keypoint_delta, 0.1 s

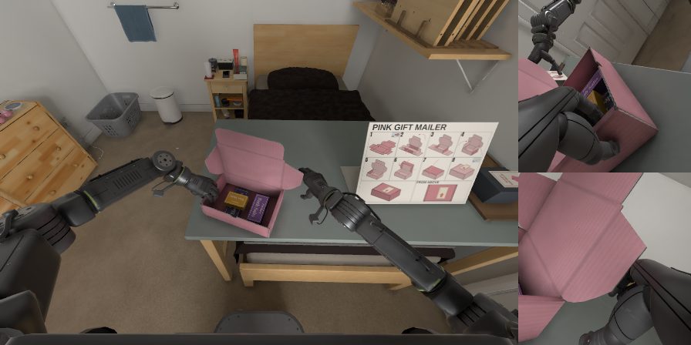R 136 528 382, -28 84 46, -29 -53 80, 58, tips 13 4 105, 18 74 105, 4 74 105, -11 75 102, -23 76 91. L -179 590 372, 16 98 13, -94 11 31, 8, tips 12 -27 105, 17 -47 106, 3 -47 106, -10 -49 103, -23 -51 92. Base. Head 0 50. Camera 1441, 0 77 64, 100 0 0

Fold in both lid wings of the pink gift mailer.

R499500500500498504503503497t500500499i500501500m500500500r500500500l500500500 L500500500507499498491501503t500498499i500504500m500502499r500502500l500506500
